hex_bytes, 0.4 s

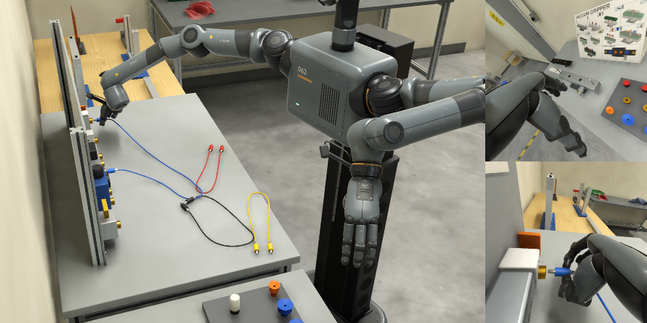R -510 1022 1852, -44 89 9, 7 -7 100, 2, tips 16 32 108, 25 55 109, 6 45 64, -14 43 56. L 239 772 896, 0 100 0, 13 0 99, 96, tips 17 13 122, 29 -106 123, 6 -107 125, -18 -107 121. Base. Camera 1075, 1 54 84, 100 -2 0

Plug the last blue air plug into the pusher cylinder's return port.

8117DC80A800800800FFF800800800800800800800800800800800800800800800800800800000800800800800800800800800800800800800800800800
